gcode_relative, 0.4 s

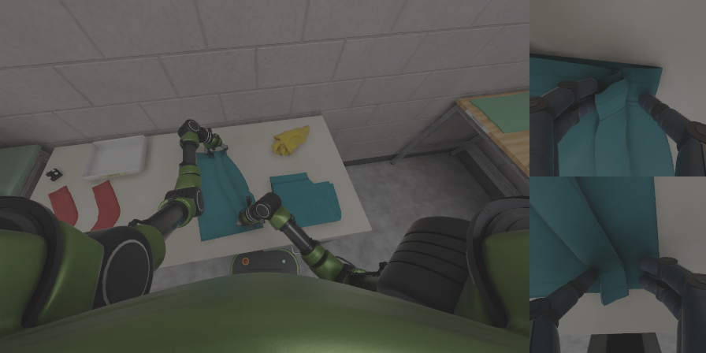R 286 61 825, 3 1 -100, 20 -98 -1, 42, tips 0 -30 146, 12 29 147, -12 29 147. L 667 259 826, 10 1 -99, 22 -98 1, 42, tips 0 30 146, 12 -29 147, -12 -29 147. Base. Head 0 62. Camera 98 1 1629, 47 0 -88, 0 -100 0

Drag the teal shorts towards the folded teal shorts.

T1 G91 G1 X4.5 Y-21.1 Z0.5 A0.0 B0.0 C0.0 S41.8
T2 G91 G1 X5.3 Y-23.4 Z-0.3 A0.0 B0.0 C0.0 S41.8
